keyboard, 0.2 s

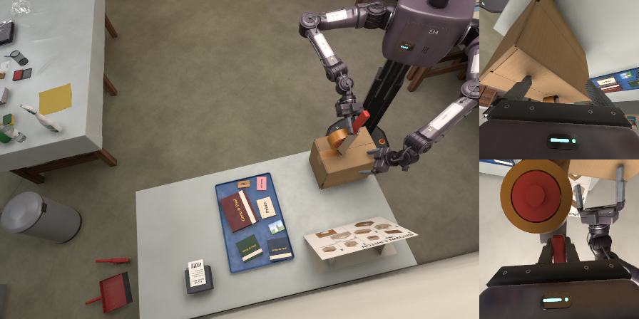R 405 1061 653, 13 37 -92, 94 24 23, 22. L 497 1244 578, -50 81 29, -48 2 -88, 110. Base. Camera 1492, -9 89 45, 99 10 0

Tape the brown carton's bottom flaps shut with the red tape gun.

R> d15 f1 w3 j2 x22 L> x1
